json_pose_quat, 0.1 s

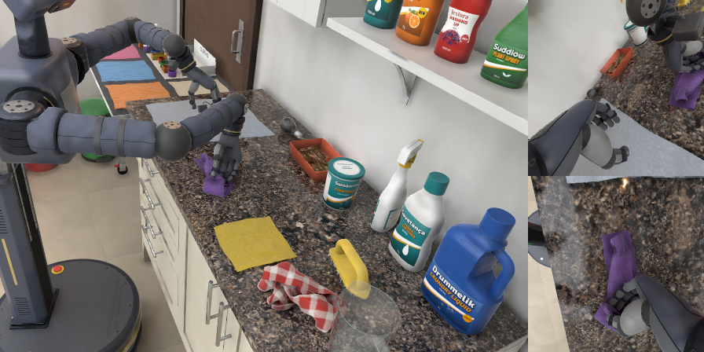R 521 -76 759, -34 -74 -58, 24 53 -82, 13, tips 15 32 124, 21 60 125, 4 61 125, -13 63 123, -28 62 110. L 489 215 847, 0 0 -100, -99 16 0, 45, tips 15 -17 124, 21 -76 125, 4 -77 125, -13 -77 122, -28 -78 109. Base. Camera 434 -1147 1509, 18 81 -56, 98 -13 12
{"right": {"position": [0.521, -0.076, 0.759], "rotation": [0.099, -0.189, -0.868, 0.448], "gripper": 0.013, "thumb": [0.015, 0.032, 0.124], "index": [0.021, 0.060, 0.125], "middle": [0.004, 0.061, 0.125], "ring": [-0.013, 0.063, 0.123], "little": [-0.028, 0.062, 0.110]}, "left": {"position": [0.489, 0.215, 0.847], "rotation": [0.001, -0.646, 0.763, -0.001], "gripper": 0.045, "thumb": [0.015, -0.017, 0.124], "index": [0.021, -0.076, 0.125], "middle": [0.004, -0.077, 0.125], "ring": [-0.013, -0.077, 0.122], "little": [-0.028, -0.078, 0.109]}, "base": [0.000, 0.000, 0.000]}

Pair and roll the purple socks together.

{"right": {"position": [0.524, -0.069, 0.762], "rotation": [0.095, -0.191, -0.875, 0.435], "gripper": 0.018, "thumb": [0.016, 0.030, 0.125], "index": [0.021, 0.064, 0.125], "middle": [0.004, 0.064, 0.125], "ring": [-0.013, 0.063, 0.122], "little": [-0.027, 0.065, 0.110]}, "left": {"gripper": 0.044, "index": [0.021, -0.077, 0.125], "ring": [-0.013, -0.077, 0.121]}}
